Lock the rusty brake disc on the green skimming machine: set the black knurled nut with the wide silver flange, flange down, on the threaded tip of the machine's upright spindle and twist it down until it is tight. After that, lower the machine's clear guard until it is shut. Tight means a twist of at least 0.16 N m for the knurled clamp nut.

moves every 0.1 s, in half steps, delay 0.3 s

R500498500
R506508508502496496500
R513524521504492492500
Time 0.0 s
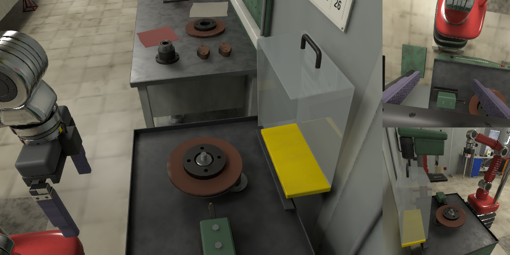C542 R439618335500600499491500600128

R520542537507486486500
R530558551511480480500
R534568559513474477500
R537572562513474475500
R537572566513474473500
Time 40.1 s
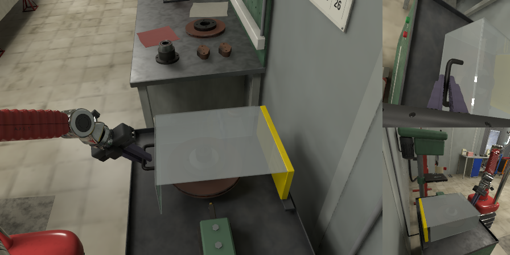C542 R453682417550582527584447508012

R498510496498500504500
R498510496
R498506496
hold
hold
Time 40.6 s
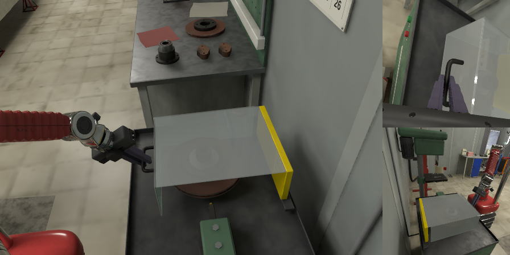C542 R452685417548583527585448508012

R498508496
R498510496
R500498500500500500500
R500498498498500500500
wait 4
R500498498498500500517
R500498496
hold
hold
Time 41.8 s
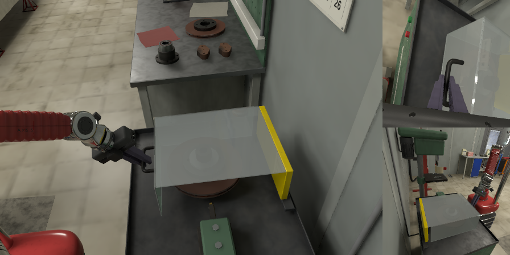C542 R452685417548584527585448508012

hold
hold
hold
R492488498500500502500
R484476493498500506500
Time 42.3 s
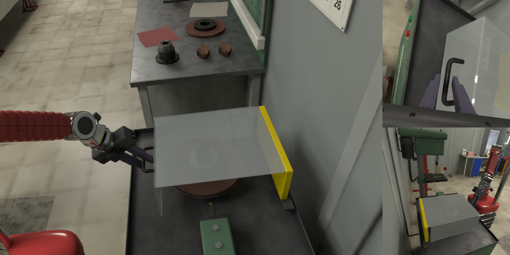C542 R452685416548584526585448509029

R476460489498500510500
R472448489497500512540
R472438491499500514540
R476432493499500516540
R480432495497500516540
R484436497497500516537
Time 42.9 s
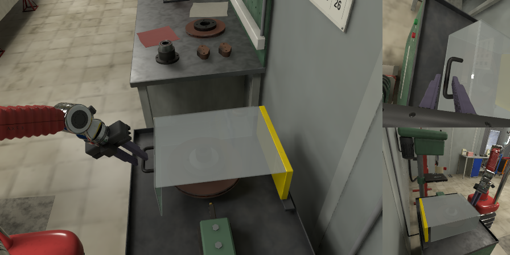C542 R447674414541588525589456509029

R488448499497500512500
R492460500498500508500
R494476500
R498490500500502502500
hold
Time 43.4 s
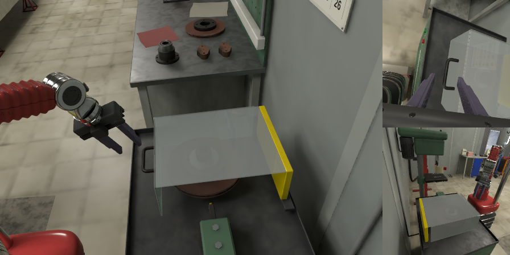C542 R443660413531592524594466510064

hold
hold
hold
hold
hold
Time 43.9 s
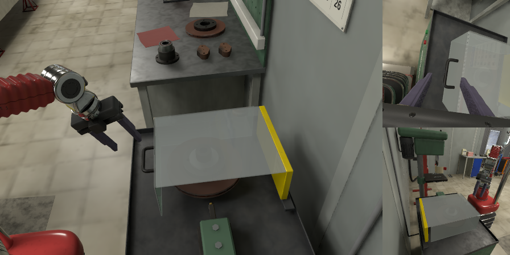C542 R442659413530593523594468509070

hold
hold
hold
hold
hold
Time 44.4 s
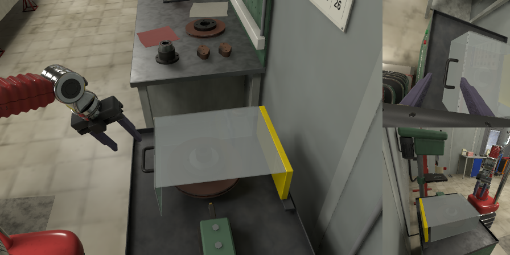C542 R442659413530593523594468509070

done
